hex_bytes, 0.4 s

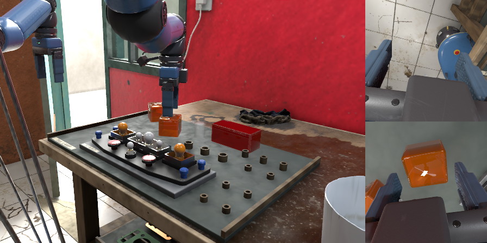R -29 234 863, 0 100 0, -14 0 -99, 78. L -428 175 1002, 0 100 0, 79 0 -61, 94. Base. Camera 320, 1 30 95, 100 -3 0

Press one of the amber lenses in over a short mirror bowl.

8017FF96A7FE8008192AC800800800800800800000800800800
